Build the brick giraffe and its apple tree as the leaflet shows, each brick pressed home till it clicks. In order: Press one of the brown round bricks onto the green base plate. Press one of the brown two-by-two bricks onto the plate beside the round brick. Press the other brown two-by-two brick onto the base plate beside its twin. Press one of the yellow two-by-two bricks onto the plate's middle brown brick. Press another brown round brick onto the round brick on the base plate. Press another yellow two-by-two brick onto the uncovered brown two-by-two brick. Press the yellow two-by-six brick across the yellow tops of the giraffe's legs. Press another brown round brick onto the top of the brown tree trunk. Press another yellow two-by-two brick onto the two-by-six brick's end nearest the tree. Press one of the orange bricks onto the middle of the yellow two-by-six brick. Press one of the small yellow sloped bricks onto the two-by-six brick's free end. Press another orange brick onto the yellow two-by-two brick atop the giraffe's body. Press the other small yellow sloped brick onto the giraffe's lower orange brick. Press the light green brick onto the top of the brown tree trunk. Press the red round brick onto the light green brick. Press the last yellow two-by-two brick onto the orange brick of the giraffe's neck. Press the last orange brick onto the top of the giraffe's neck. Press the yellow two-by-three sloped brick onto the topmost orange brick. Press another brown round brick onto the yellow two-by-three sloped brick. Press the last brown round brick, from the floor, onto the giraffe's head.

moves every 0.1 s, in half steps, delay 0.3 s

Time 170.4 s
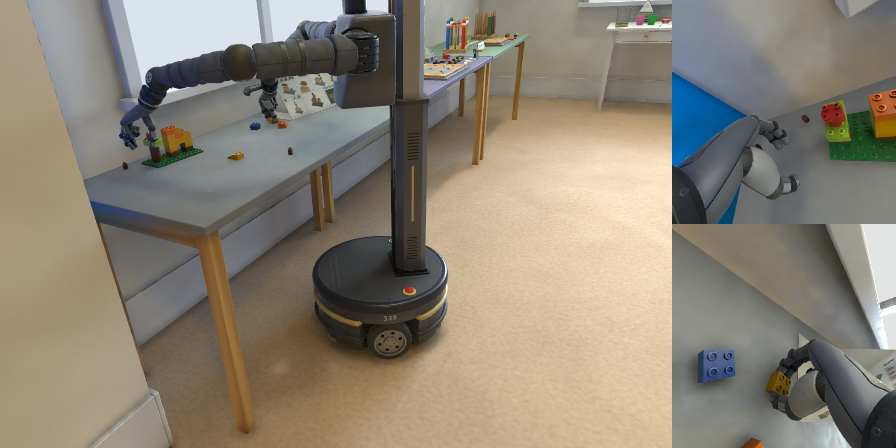C526 R423620753522597514446500584026t515524624i524565625m506566625r490540563l479540556e466543789 L341604614499600500599501489046t514484624i524423626m506422625r490460564l478460557e435543572

R453462438496470501500e457476475 Lr500500501l501500501
R448476429496468499500r500501497l500500498e448478467
R445482428496464499500e450482465
R445484428494462500500l500501498e457484468
R446484430493460498500
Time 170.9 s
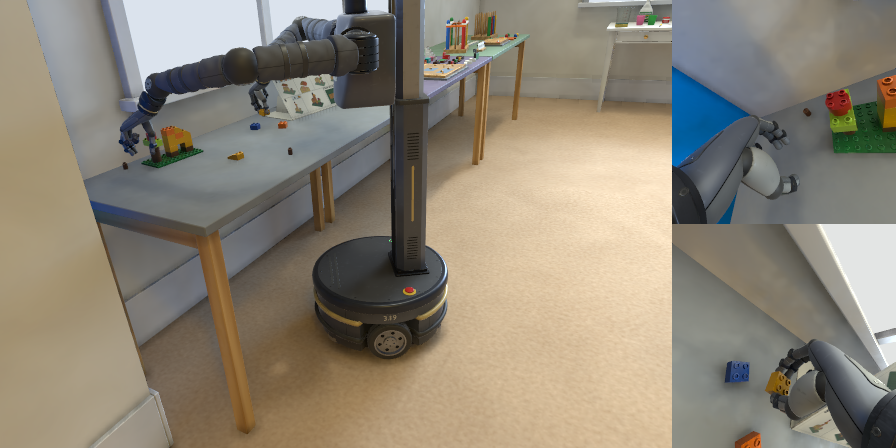C526 R414610740518597516428502569026t515524624i524564625m506565625r490540559l479541553e458538784 L341607612499600500599501489047t514484624i524423626m506422625r490460566l479460559e436544572

R446484430493458498500r500501499l500501499
R446484430493456498500
R446484430493456498500
R446484430493456498500r499502499e469488466 L500500500
R445484428493454498500e472486467
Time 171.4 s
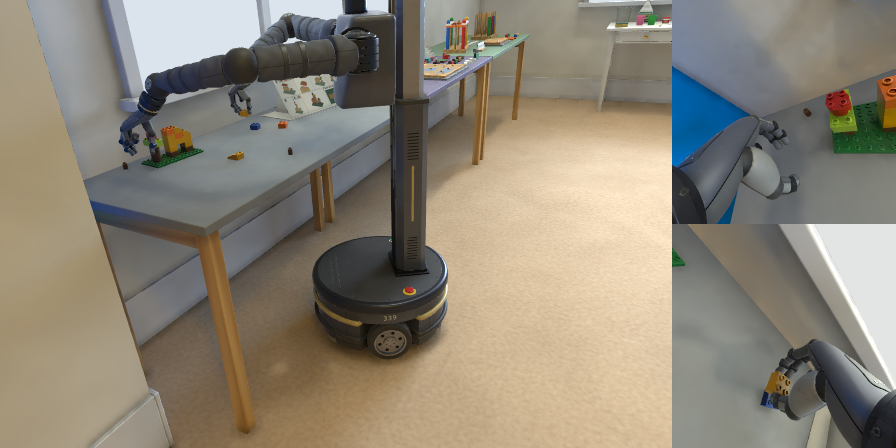C526 R398605721514598517407507537026t515524624i524564625m506565625r490541556l478542551e448535775 L341607612499600500599501489047t514484624i524423626m506422625r490460566l479460559e436544572

R445482428495454498500e470490464
R446484430494454496500e474494467
R446484430494454496500e472496463
R446484430494454496500e470498457
R446484430496454495500
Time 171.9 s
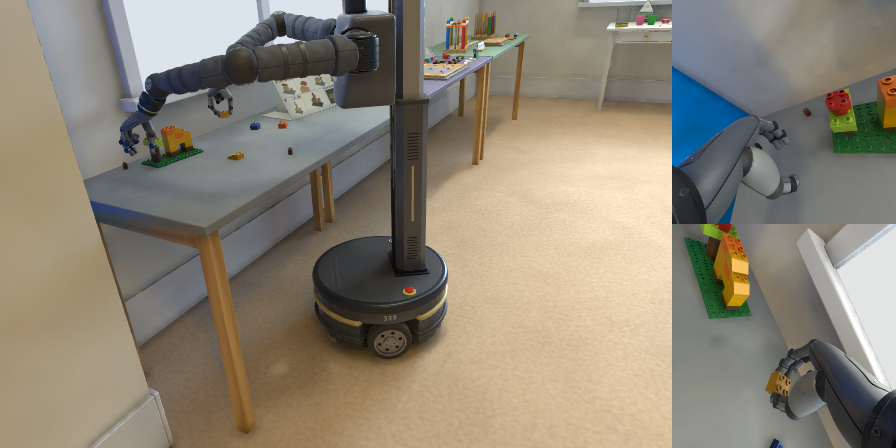C526 R383601701510598517401511494026t515524624i524564625m506565625r490543556l478542551e439532765 L341607612499600500599501489047t514484624i524423626m506422625r490460566l479460559e436544572

R446484430496454495500 L500500500
R446484430497456497500
R443482429497458497500
R445484428498460494500
R446484430499462496500
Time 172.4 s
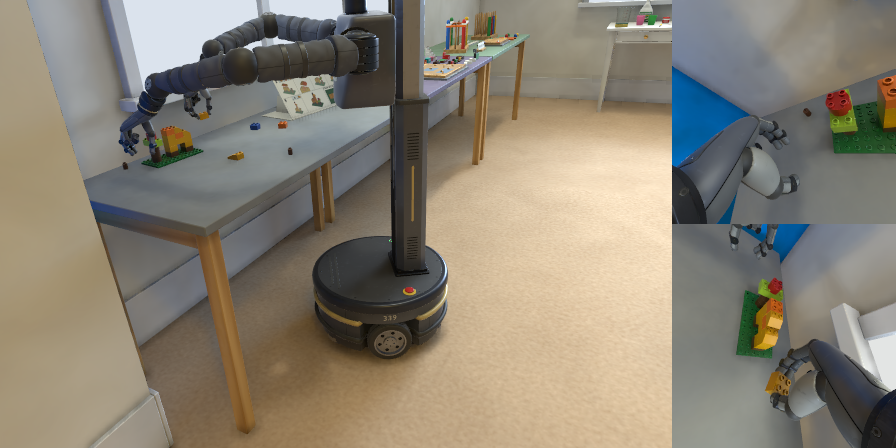C526 R368596681508598518413515453026t515524624i524564625m506565625r490543556l478542551e431533751 L341607612499600500599501489047t514484624i524423626m506422625r490460566l479460559e436544572

R444484430499464496500
R444484430501468497500
R451488437501472497500
R456494447499478498500
R472506467500486500500
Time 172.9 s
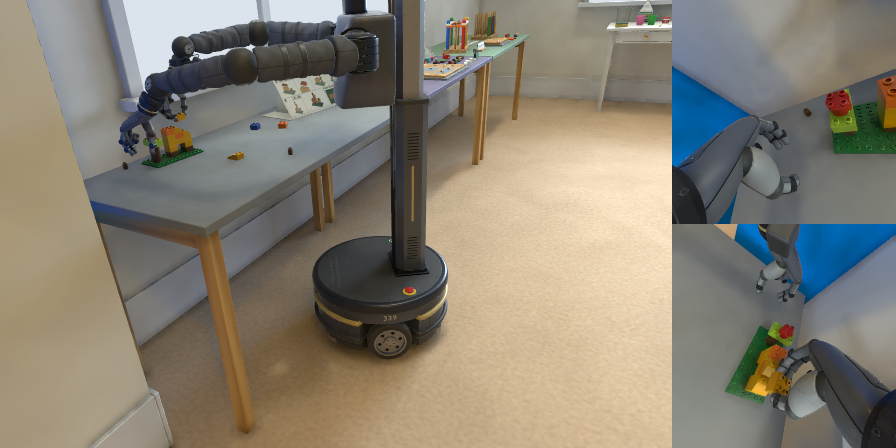C526 R353592662506598519435519426026t515524624i524564625m506565625r490543556l478542551e422538726 L341607613499600500599501489047t514484624i524423626m506422625r490460566l479460559e436544572

R487516486501494502500
R493510498501498502500
hold
hold
hold
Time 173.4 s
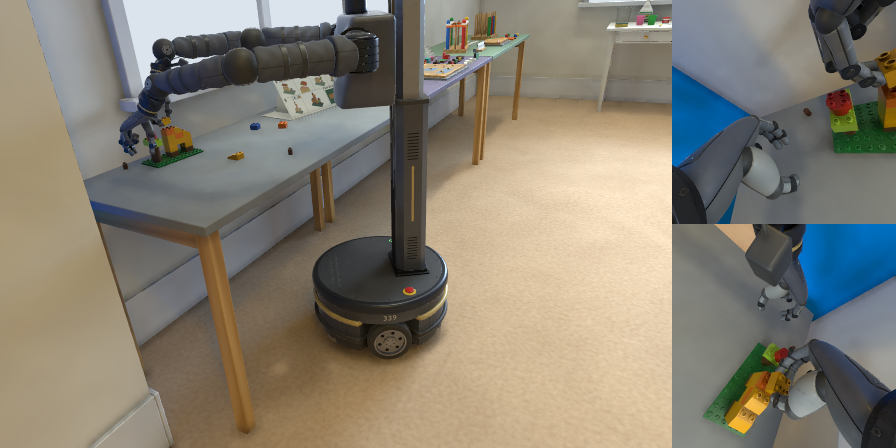C526 R347594653505598520445520419026t515524624i524564625m506565625r490543556l478542551e422542707 L341607612499600500599501489047t514484624i524423626m506422625r490460566l479460559e436544572

hold
R501504496501506502500
R501508491501510502500t504532488m500486495
R500508494
R501506497500502500500
R506504498
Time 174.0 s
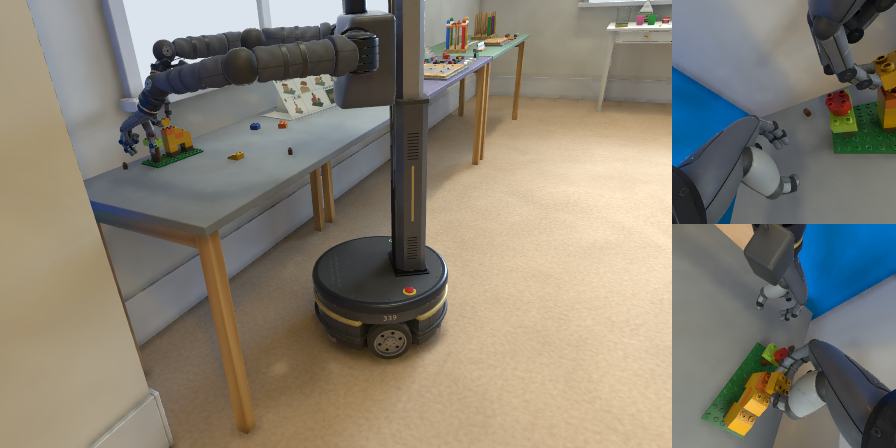C526 R347595652505598520441519421026t515525624i524565625m507566625r490543556l478542551e422542708 L341607613499600500599501489047t514484624i524423626m506422625r490460566l479460559e436544572

R509500497
R509500501
R508500506501500502500e499492522
R509502507499502515500e500482555
R510508505496502531500
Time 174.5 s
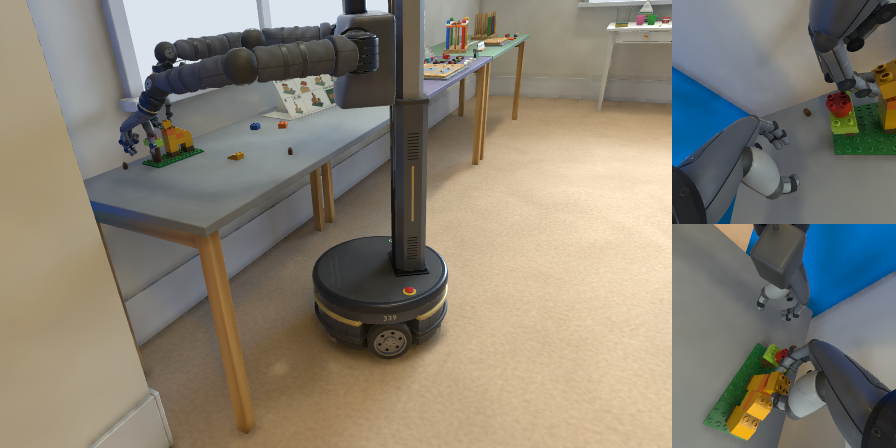C526 R348595652505598520441519422026t515525624i524565625m507566625r490543556l478542551e422542710 L341607612499600500599501489047t514484624i524423626m506422625r490460566l479460559e436544572

R508524506495500535500
R506536504493498530500
R503534503495498517500
R499530503499500504500
hold
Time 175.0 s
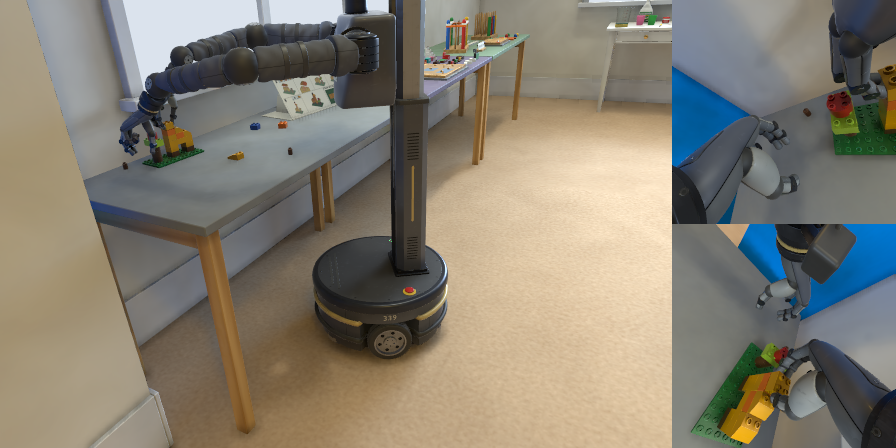C526 R350597653481597516438501421026t515524624i524564625m507565625r490543556l478542551e422539725 L342606613499600500599501489047t514484624i524423626m506422625r490460566l479460559e436544572

hold
R497514503t503524493i498488496m499489496 L511494507499508498500
R499500504500500500500t501508499i499496499m500496499 L531486517499516498500
R499498504t500499500i500501500m500501500 L559488528500528500500e520482455
R499496503t500498500i500502500m500502500 L584494541500540500500e530482445
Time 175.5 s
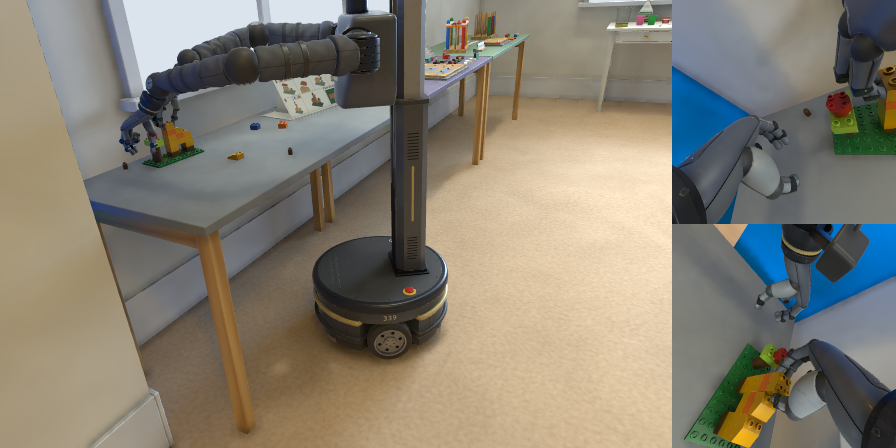C526 R350597653479596516438499422026t515524624i524564625m507565625r490543556l478542551e422538727 L343606613500600500599500487047t514484624i524423626m506422625r490460566l479460559e436544571

R500480500t500497500i500503500m500503500 L601496547500550500500e532492445
R503464501t500496500i500503500m500503500 L609498551502560499500e531498449
R524454513497500499500t500493500i500510500m500509500r500498504l501498503 L612500554501566497500
R550454527496500495500t500496500r500499504l500499503 L612502554499566498500
R576470543493500492500r500498507l500498505e525468578 L610502555499562498500
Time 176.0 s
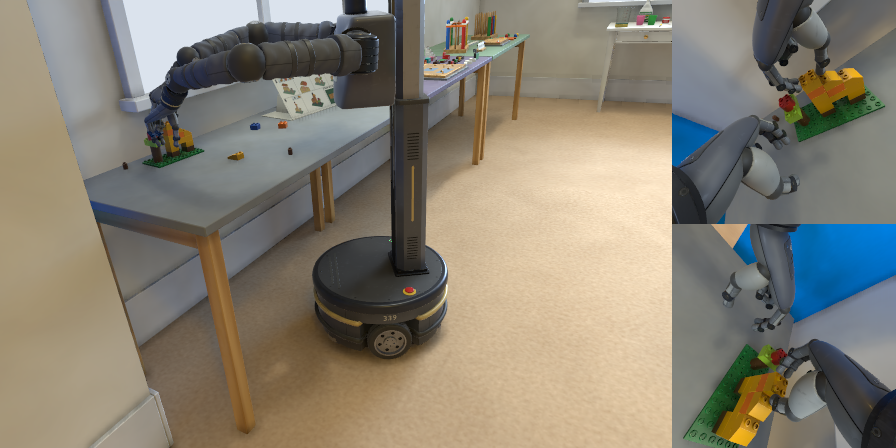C526 R350593653478596515438499422034t515520624i524568625m507569625r490543556l478542551e423536728 L365604624499600500586501449047t514484624i524423626m506422625r490460566l479460559e444540557

R594488552492500490500r500500504 L604502551501556497500
R601498554492500488500r500500504l500500503 L589508543502546499500e509508489
R601500554493500486500r500500502l501500502 L569518533502534499500
R601502554493500486500r500500502 L543524521499522498500
R601502554491500486500r500500502l501500501 L523526511499514498500
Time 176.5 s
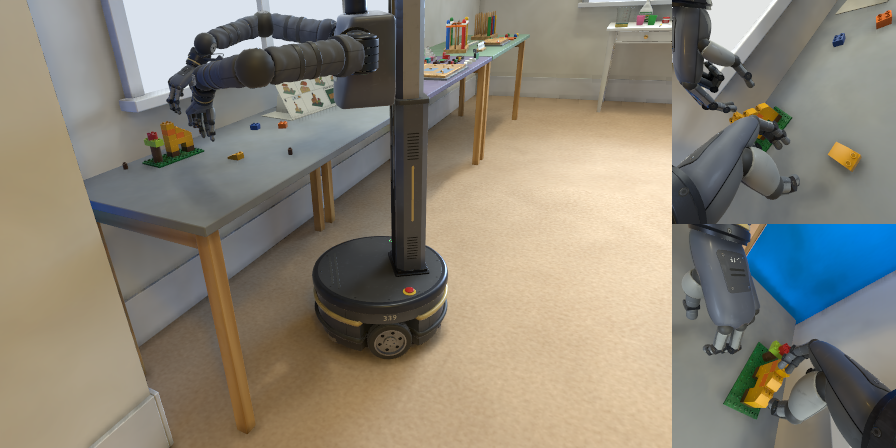C526 R374586665486599509438498422046t514516624i524577625m507577625r490541563l478540557e430530749 L395605638499600500545501411047t514484624i524423626m506422625r490460566l479460559e448543551

R596502551491500486500l500500501 L508518506
R591504549494500487500r500499501e555506566
R577510539496498489500e548506553
R559516530497498492500e537514538
R534524520498500494500e524512526
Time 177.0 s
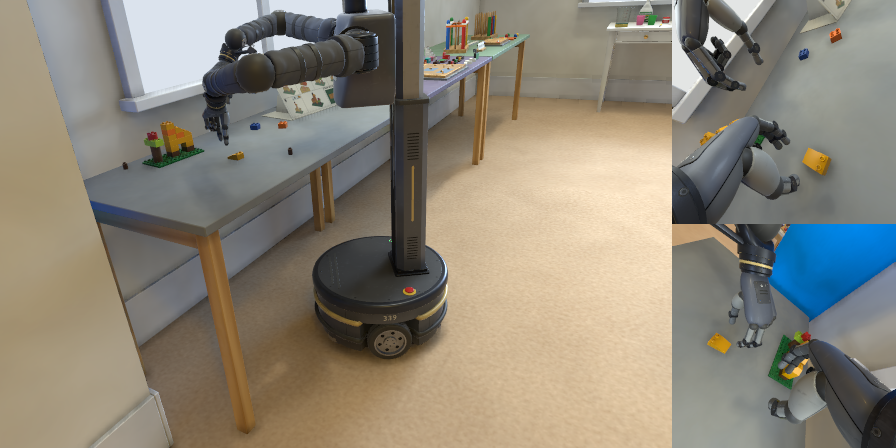C526 R398587678495600502438499422046t514516624i524577625m507577625r490541566l478540559e444531771 L400609641500600500538500407047t514484624i524423626m506422625r490460566l479460559e448546551

R516526509
R505516502499500498500
hold
R500500500
hold
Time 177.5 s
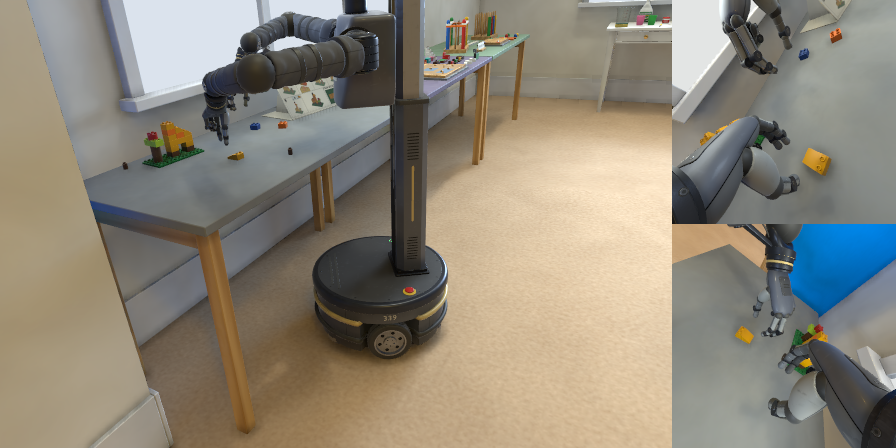C526 R407592683499600500438500422046t515516624i524577625m507577625r490540566l478540559e450534777 L399609641500600500538500407047t514484624i524423626m506422625r490460566l479460559e448546551

B500500499
B500500492
B500500479
R501500502 B500500464
L501500504 B500500451
R502500506 B500500440
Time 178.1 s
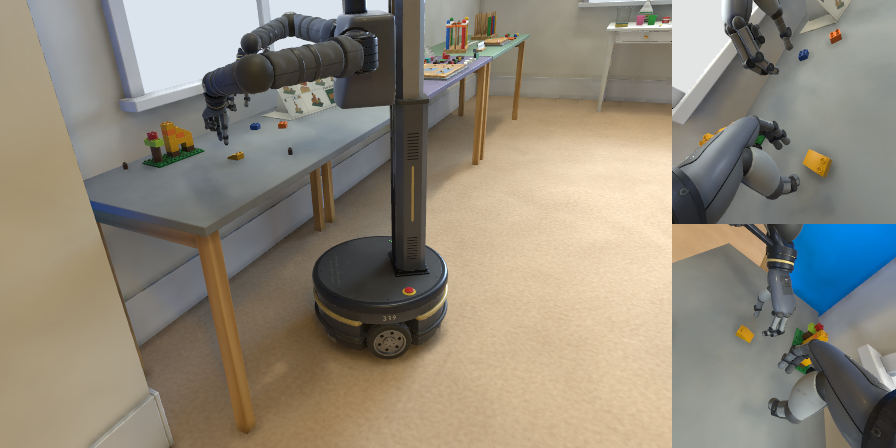C526 R407592685500600500436500423046t515516624i524577625m507577625r490540566l478540559e453534779 L399609644500600500535500406047t514484624i524423626m506422625r490460566l479460559e445546553

L501500504500502500500 B500500433
B500500429
B500500428
B500500429
B500500435
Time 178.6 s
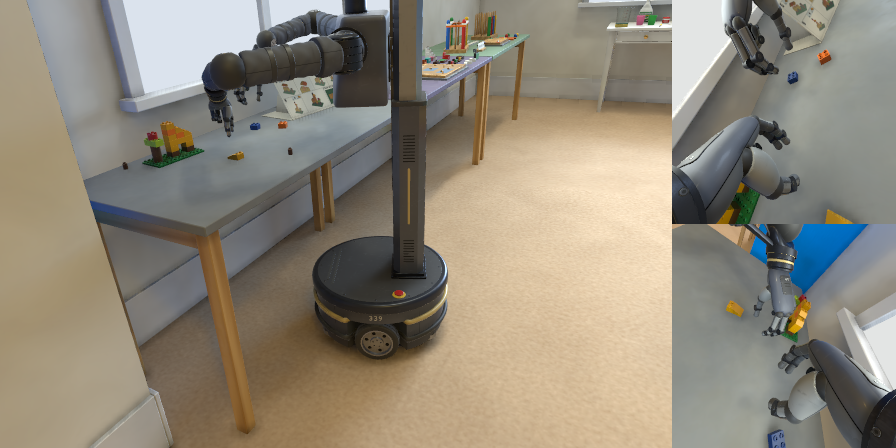C526 R416592712500600500420500440046t515516624i524577625m507577625r490540566l478540559e482534792 L399609673500600500512500401047t514484624i524423626m506422625r490460566l479460559e423546574

B500500443
B500500454
B500500467
R499500496 L499500496 B500500482
hold
